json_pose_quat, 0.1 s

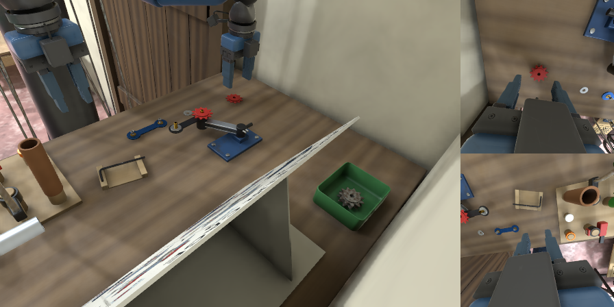R 303 -70 977, 8 6 -99, 1 -100 -6, 33. L 311 343 887, 0 0 -100, 2 -100 0, 64. Base. Camera 808 -184 1276, -51 53 -68, 68 73 6
{"right": {"position": [0.303, -0.070, 0.977], "rotation": [0.029, -0.999, -0.001, -0.042], "gripper": 0.033}, "left": {"position": [0.311, 0.343, 0.887], "rotation": [0.001, -1.000, -0.009, -0.001], "gripper": 0.064}, "base": [0.000, 0.000, 0.000]}

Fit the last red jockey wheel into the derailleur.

{"left": {"position": [0.311, 0.342, 0.881], "gripper": 0.060}}
